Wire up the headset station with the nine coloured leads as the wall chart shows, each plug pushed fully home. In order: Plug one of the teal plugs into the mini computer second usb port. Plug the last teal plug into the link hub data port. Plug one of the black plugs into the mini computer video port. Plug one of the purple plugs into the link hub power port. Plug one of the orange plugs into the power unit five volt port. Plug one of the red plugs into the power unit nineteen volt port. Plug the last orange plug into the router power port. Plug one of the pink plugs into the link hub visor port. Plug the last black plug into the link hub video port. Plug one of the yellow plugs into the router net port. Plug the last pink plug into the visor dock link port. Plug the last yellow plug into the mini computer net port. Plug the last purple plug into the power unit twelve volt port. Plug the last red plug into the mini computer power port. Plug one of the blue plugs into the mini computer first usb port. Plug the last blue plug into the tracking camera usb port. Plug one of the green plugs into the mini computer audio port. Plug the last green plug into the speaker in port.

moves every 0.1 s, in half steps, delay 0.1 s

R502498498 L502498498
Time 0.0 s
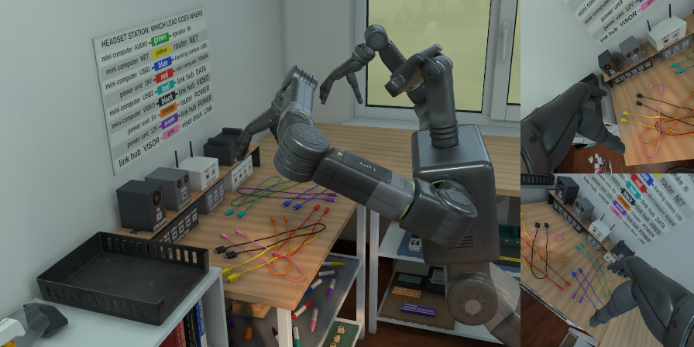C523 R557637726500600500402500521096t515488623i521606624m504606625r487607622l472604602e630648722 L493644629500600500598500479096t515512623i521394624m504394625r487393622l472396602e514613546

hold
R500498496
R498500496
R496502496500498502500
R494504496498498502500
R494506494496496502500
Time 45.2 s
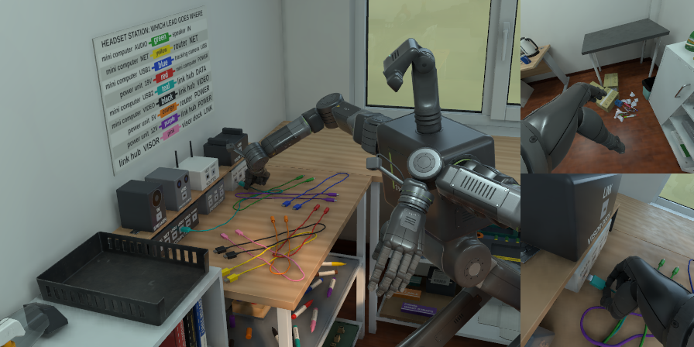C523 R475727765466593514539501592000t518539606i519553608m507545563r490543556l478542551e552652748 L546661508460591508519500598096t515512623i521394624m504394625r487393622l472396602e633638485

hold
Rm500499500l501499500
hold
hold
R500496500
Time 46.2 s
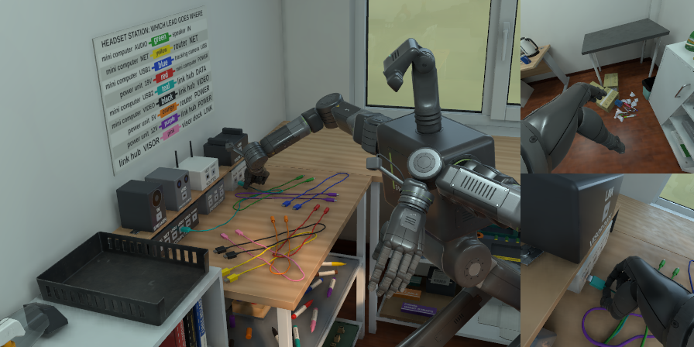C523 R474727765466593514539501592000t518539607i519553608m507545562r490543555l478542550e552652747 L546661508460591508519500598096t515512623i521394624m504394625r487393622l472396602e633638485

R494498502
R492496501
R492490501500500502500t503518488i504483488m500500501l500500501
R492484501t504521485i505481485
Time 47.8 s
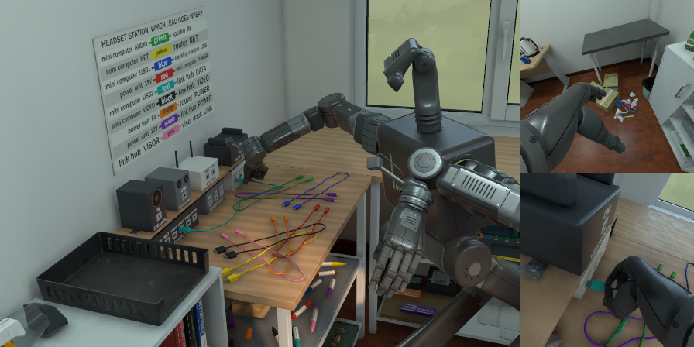C523 R474722766464592515540501592000t514541607i519554609m507545563r490544555l478542551e554652748 L546661508460591508519500598096t515512623i521394624m504394625r487393622l472396602e633638485

hold
R506498498t509525479i507474478
Rt508523482i506476481
Rt507520485i505478484r500499501
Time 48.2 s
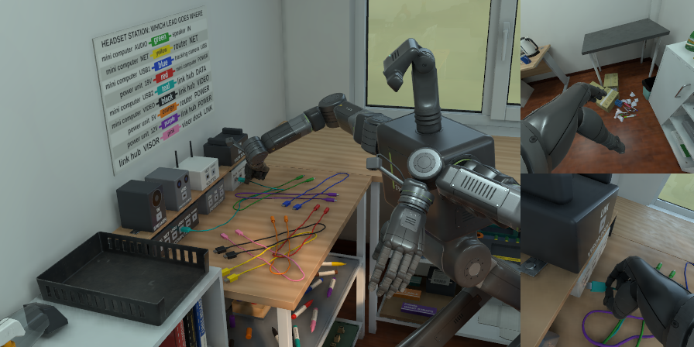C523 R475722766464592515540501592000t513541606i519553608m507545563r490544555l478542551e555652748 L546661508460591508519500598096t515512623i521394624m504394625r487393622l472396602e633638485

Rt507518487i504481486m500500501
R500500498t507516489i504483488m500500502r500499502l501499501
R500506496t506513492i503486491m500499503r500499502l501499502
R502510496t506510494i502489493m500499503r500499503l501499502
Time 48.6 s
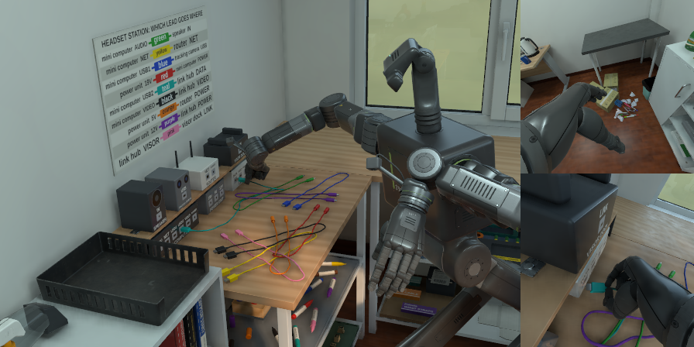C523 R475722766464592515540501592000t513540607i519553608m507545564r490542557l478541552e555652748 L546661508460591508519500598096t515512623i521394624m504394625r487393622l472396602e633638485

R502510496498500500500t506508496i502491495m500499503l501499502
R502510496t505505497i501494496m500500503r500499503l501499503
R500510496m500500503
R500508496r500500502
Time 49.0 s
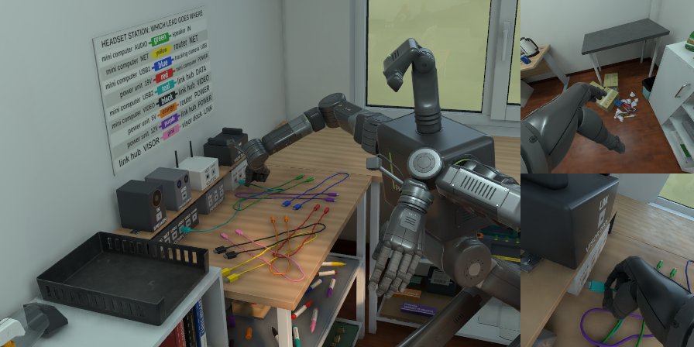C523 R476725765465592514540502592000t515538607i519553609m507544568r490541560l479540555e554652748 L546661508460591508519500598096t515512623i521394624m504394625r487393622l472396602e633638485

Rt503508496i501493496
hold
Rt503509495i502492495r500500499
hold
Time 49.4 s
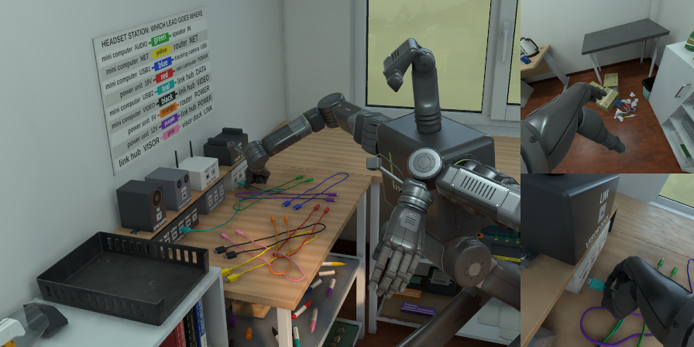C523 R476726765465592514540502592000t515538607i519553609m507544569r490541562l479540556e554652748 L546661508460591508519500598096t515512623i521394624m504394625r487393622l472396602e633638485

Rt503510495i502491495m500500499l500501499
Rt503511494i500490494m500500498r500500499
hold
hold
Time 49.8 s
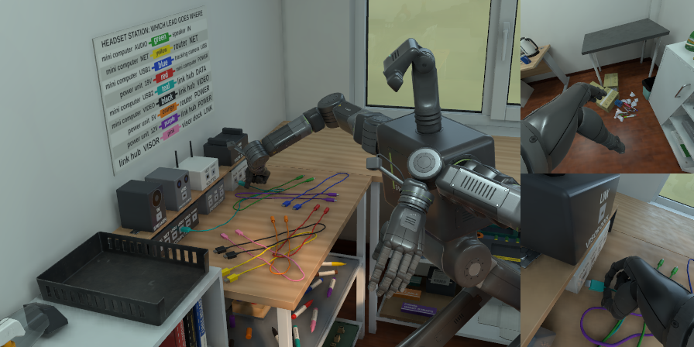C523 R476726765465592514540502592000t515538607i520552609m507544568r490541560l478540555e554652748 L546661508460591508519500598096t515512623i521394624m504394625r487393622l472396602e633638485

Rt504513493i502489493m500500499r500501499l500500499
hold
Rt504514492i503488492m500501498r500501498l500500498
hold
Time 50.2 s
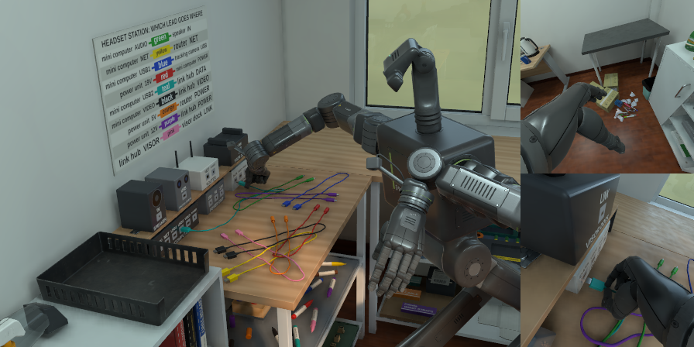C523 R476726765465592514540502592000t515538607i519552609m507544567r490542560l478541554e554652748 L546661508460591508519500598096t515512623i521394624m504394625r487393622l472396602e633638485

Rt504515491i503487491
hold
Rt504516490i503486490m500500499r500500499l500501499
R500498498498504500500
R500498498496508500500t505517489i504485489m500500498r500501498
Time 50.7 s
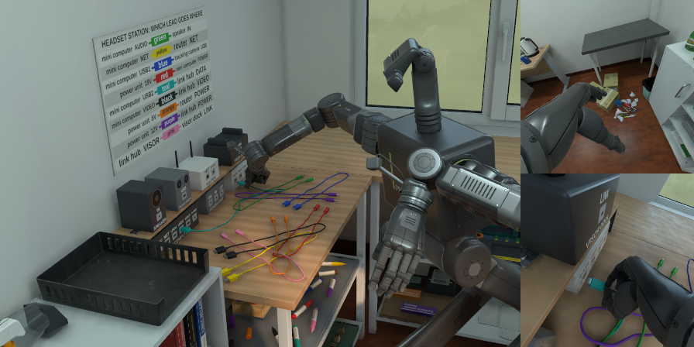C523 R476726765465592514540502592000t515538607i519552609m507545565r490542558l478541552e553652748 L546661508460591508519500598096t515512623i521394624m504394625r487393622l472396602e633638485

R500498498496510500500
R500500498496510500500
R500500500498512500500
R500498500498512500500
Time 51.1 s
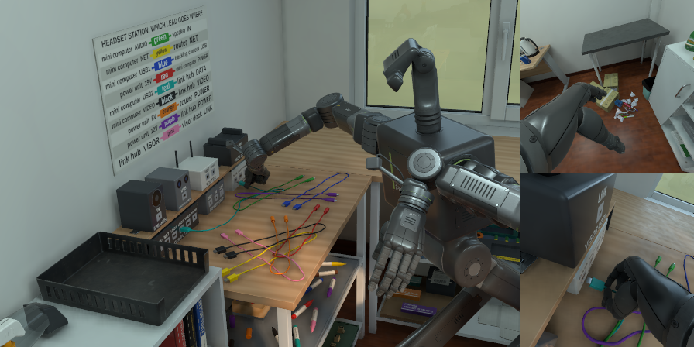C523 R476726765466593513546504589000t515538607i519552609m507545563r490543556l478542552e552651747 L546661508460591508519500598096t515512623i521394624m504394625r487393622l472396602e633638485

R498498500
hold
R498498500
hold
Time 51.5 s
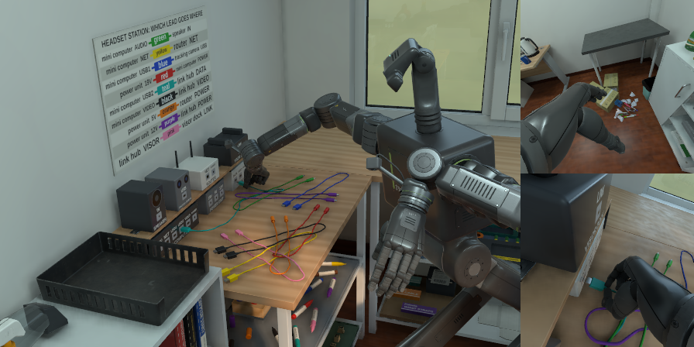C523 R475726765466593514550505587000t515538607i519552609m507545563r490543556l478542552e550651747 L546661508460591508519500598096t515512623i521394624m504394625r487393622l472396602e633638485

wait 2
R498498498
R496498498
R494498500
R494498500
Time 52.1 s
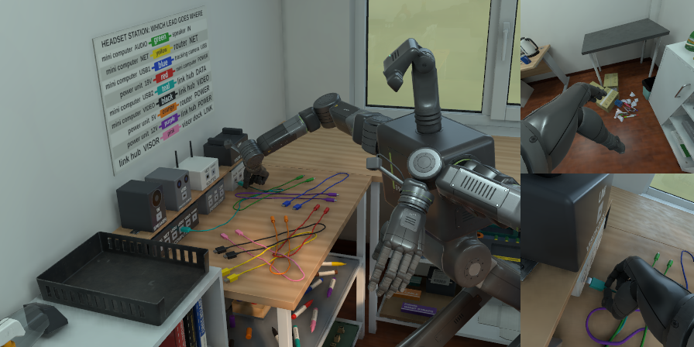C523 R475726765466593514550505587000t515538607i519552609m507545563r490543556l478542552e550651747 L546661508460591508519500598096t515512623i521394624m504394625r487393622l472396602e633638485

R494498502
R494498502
R494498502
R490496501t505520487i504482486l501500499
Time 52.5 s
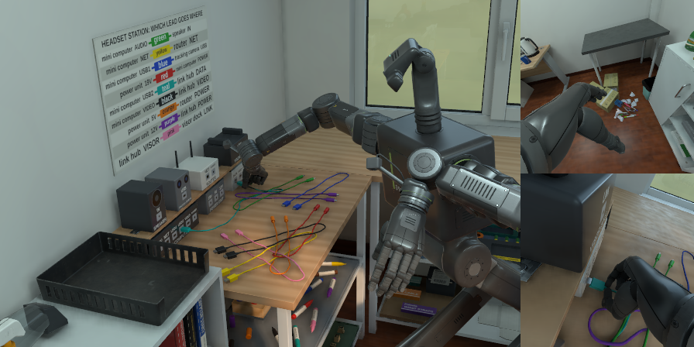C523 R474726765467593514550505587000t515538607i519552609m507545563r490543556l478542552e549651746 L546661508460591508519500598096t515512623i521394624m504394625r487393622l472396602e633638485

R490490503500500502500t506523484i505480483
R492484503t507525481i506477480
R490478503t507527479i506475478
R488478503502498502500t508528478
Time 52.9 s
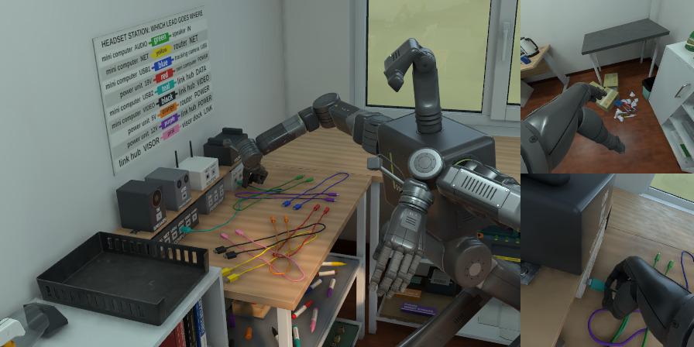C523 R474725766466593514550505586000t514539607i519552609m507545563r490543556l479541551e549651746 L547661508460591508519500598096t515512623i521394624m504394625r487393622l472396602e633638485

R486478503i507475477
R486478501502498504500t510528477i507474476
R484482499t510528476i507473475
hold
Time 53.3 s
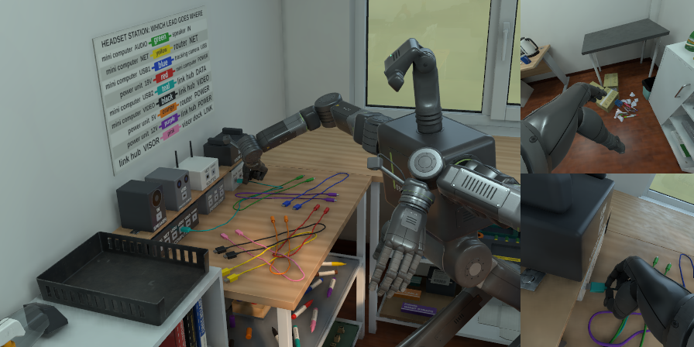C523 R474722766466593515550505587000t512540607i519553609m507545563r490543556l479541551e551651747 L547661508460591508519500598096t515512623i521394624m504394625r487393622l472396602e633638485

hold
R486494497
Rt511528475i507473474
R486494497
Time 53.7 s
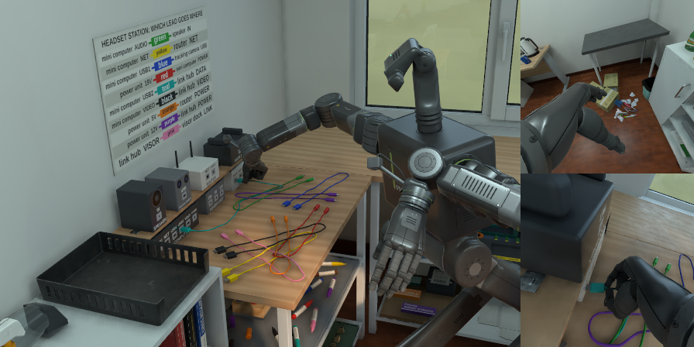C523 R474722766466593515550505587000t511541607i519553609m507545563r490543556l479541551e551651747 L547661508460591508519500598096t515512623i521394624m504394625r487393622l472396602e633638485

Rt511529474i507472473
R490494495
R494496496
R500498496500500502500
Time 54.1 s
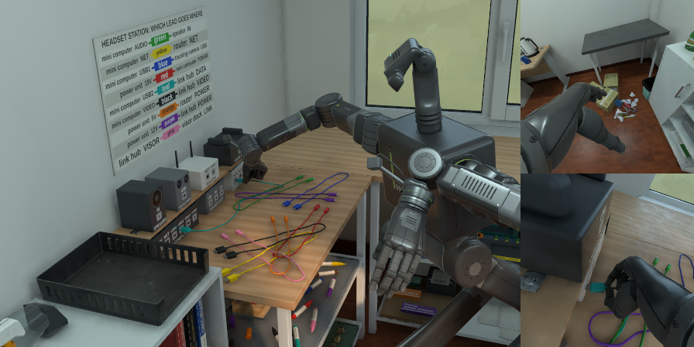C523 R474721766465593515550505587000t511542607i519554609m507545563r490543556l479541551e551651747 L547661508460591508519500598096t515512623i521394624m504394625r487393622l472396602e633638485

R506498496500500500500
R508498495
Rt512525478i507472475m500501499
Rt512522482i506475479
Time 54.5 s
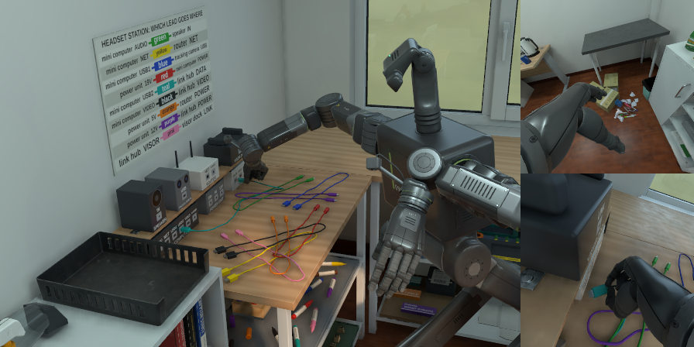C523 R475722766465593515550505587000t510543605i519553608m507545563r490543556l479541551e552651747 L546661508460591508519500598096t515512623i521394624m504394625r487393622l472396602e633638485

Rt511520485i505477482
Rt510518487i504479485m500499501l500500501
Rt510516489i504482487m500499502r499499501
Rt509513491i503485489m500499503r500499502l500499502
R500500498t509511493i503487491r500499502
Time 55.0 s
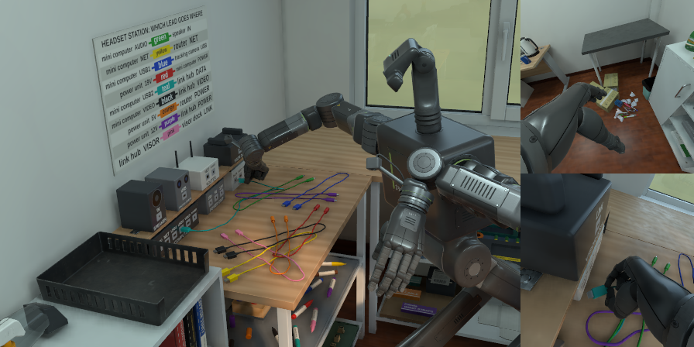C523 R475722766465593515550505587000t510542606i519552609m507544564r490542557l478541552e552651747 L546661508460591508519500598096t515512623i521394624m504394625r487393622l472396602e633638485

R502504498t508508496i502490494m500499503r500499502l501499502
R502508496t507506498i501493496m500499503r500499503l501500502
R502510494t507505498i501494496m499500504r500499503l501499503
R500510494t507506497r500499503
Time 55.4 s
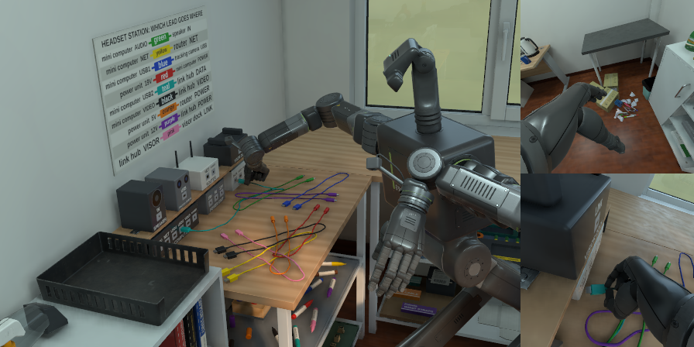C523 R475723765465593515550505587000t512539607i519552609m507543568r490541560l479540555e552651747 L546661508460591508519500598096t515512623i521394624m504394625r487393622l472396602e633638485

R500510494502498498500m500500503
R500508496l500500501
hold
hold
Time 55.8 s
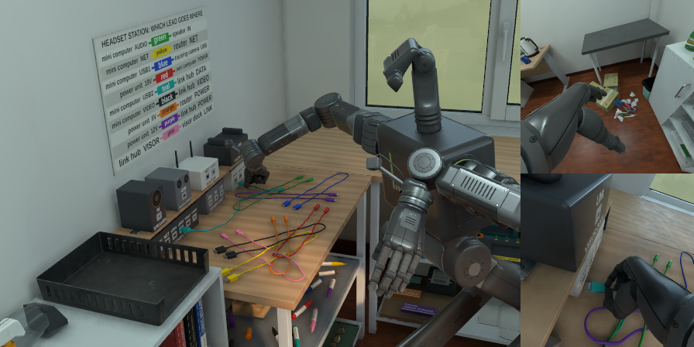C523 R475725765466593515549504587000t512539607i519552609m507543570r490540562l479539556e551651747 L546661508460591508519500598096t515512623i521394624m504394625r487393622l472396602e633638485

hold
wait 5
R502498498498506500500
R502498498496512502500
R500498498496516502500
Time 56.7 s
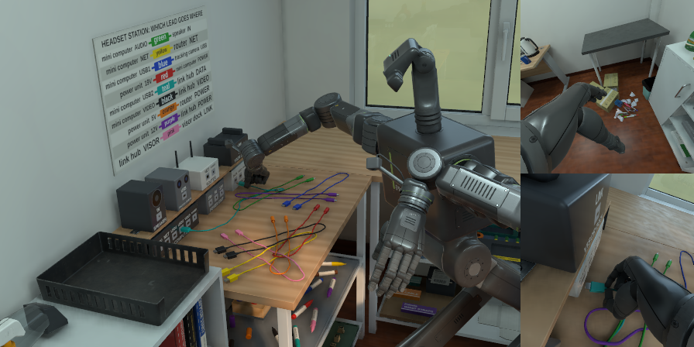C523 R476725765466593515552505585000t512539607i519552609m507543571r490540562l479539556e550651747 L546661508460591508519500598096t515512623i521394624m504394625r487393622l472396602e633638485

R500500498496516500500
R500500498496516500500
R500500500496516500500
R502500500494516500500
